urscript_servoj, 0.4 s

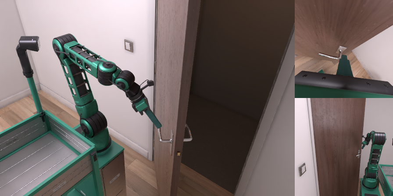R joints 90 -22 -3 125 -22 44 -33, 339 -463 1129, 25 -51 -83, -68 -70 23, 0. Camera -363 -978 1913, 62 52 -58, 64 -77 0
servoj([1.5718, -0.3863, -0.0595, 2.1845, -0.3803, 0.7715, -0.5809])
rq_move(255)

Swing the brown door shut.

servoj([1.5641, -0.3739, -0.0764, 2.1797, -0.3961, 0.7720, -0.5404])
rq_move(254)
